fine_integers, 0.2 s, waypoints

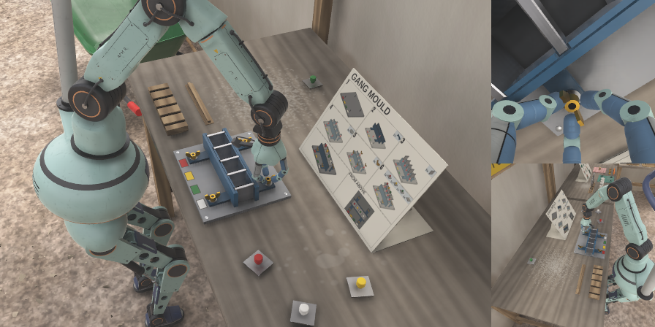R 351 -290 48, 4 4 -100, 92 39 5, 18, tips 0 -17 147, 16 8 147, -15 7 147. Base. Camera -88 -1179 1076, 27 66 -70, 92 -38 0
35128,-29023,4812,17332,26046,800,1813,0,-1745,14669,1600,779,14684,-1454,655,14659,0,0,0

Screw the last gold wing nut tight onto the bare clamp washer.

35274,-28902,5111,17242,26160,373,5049,0,-3545,14569,2771,1471,14684,-3054,1855,14559,6,10,2
